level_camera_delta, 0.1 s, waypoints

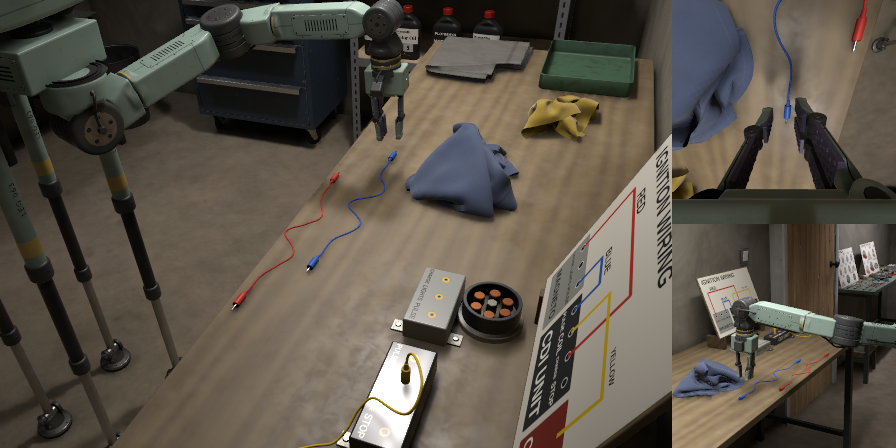R 91 623 1228, 6 100 -2, -94 6 34, 27. Base. Camera 712, -3 58 81, 100 5 0

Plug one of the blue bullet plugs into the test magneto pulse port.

R501524512506506503501 B500500500
